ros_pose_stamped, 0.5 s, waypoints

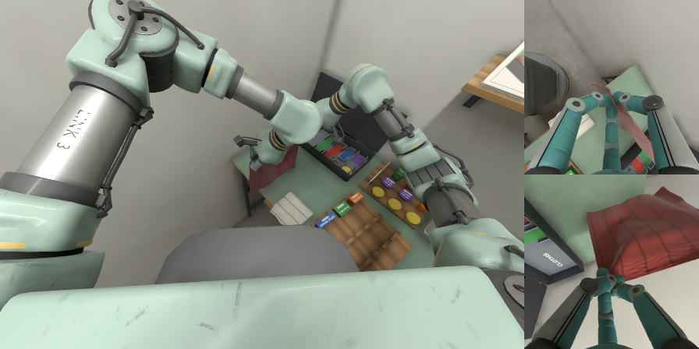R 572 -177 1043, 28 41 -87, 10 88 45, 17, tips 0 14 138, -21 6 135, -1 -14 141. L 451 -2 1043, 29 41 -87, 75 47 47, 0, tips 0 10 144, 3 -4 142, -7 -4 143. Base. Head -3 56. Camera 98 -6 1492, 55 -3 -83, -5 -100 0
right_pose: {position: {x: 0.5723, y: -0.1768, z: 1.0429}, orientation: {x: 0.084, y: 0.962, z: 0.225, w: 0.128}}
right_gripper: {position: 0.0168}
right_thumb: {thumb_x: 0.0000, thumb_y: 0.0136, thumb_z: 0.1382}
right_index: {index_x: -0.0206, index_y: 0.0060, index_z: 0.1349}
right_middle: {middle_x: -0.0007, middle_y: -0.0142, middle_z: 0.1405}
left_pose: {position: {x: 0.4508, y: -0.0022, z: 1.0430}, orientation: {x: 0.448, y: 0.856, z: 0.257, w: 0.033}}
left_gripper: {position: 0.0000}
left_thumb: {thumb_x: 0.0000, thumb_y: 0.0105, thumb_z: 0.1443}
left_index: {index_x: 0.0032, index_y: -0.0040, index_z: 0.1421}
left_middle: {middle_x: -0.0071, middle_y: -0.0039, middle_z: 0.1431}
base: {forward: 0.0000, left: 0.0000, turn_left: 0.000}
head: {pan: -0.053, tilt: 0.979}

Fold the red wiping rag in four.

right_pose: {position: {x: 0.5954, y: -0.1640, z: 1.0187}, orientation: {x: 0.085, y: 0.962, z: 0.224, w: 0.129}}
right_gripper: {position: 0.0414}
right_thumb: {thumb_x: 0.0000, thumb_y: 0.0232, thumb_z: 0.1298}
right_index: {index_x: -0.0258, index_y: -0.0153, index_z: 0.1206}
right_middle: {middle_x: 0.0284, middle_y: -0.0158, middle_z: 0.1170}
left_pose: {position: {x: 0.4739, y: 0.0108, z: 1.0186}, orientation: {x: 0.448, y: 0.856, z: 0.257, w: 0.034}}
left_gripper: {position: 0.0200}
left_thumb: {thumb_x: 0.0000, thumb_y: -0.0108, thumb_z: 0.1303}
left_index: {index_x: -0.0185, index_y: 0.0105, index_z: 0.1214}
left_middle: {middle_x: 0.0178, middle_y: 0.0100, middle_z: 0.1223}
base: {forward: -0.0001, left: 0.0000, turn_left: 0.000}
